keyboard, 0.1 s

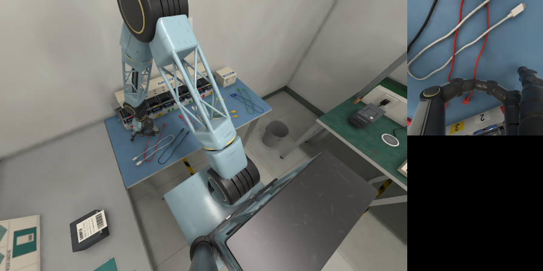R -353 792 502, -8 100 0, -99 -8 -8, 0, tips 0 -11 160, 30 99 175, 0 7 161, -30 101 174. Base. Camera 1631, 0 85 53, 100 0 0

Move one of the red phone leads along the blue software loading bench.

> a12 r1 s8 q4 index 0 0 1
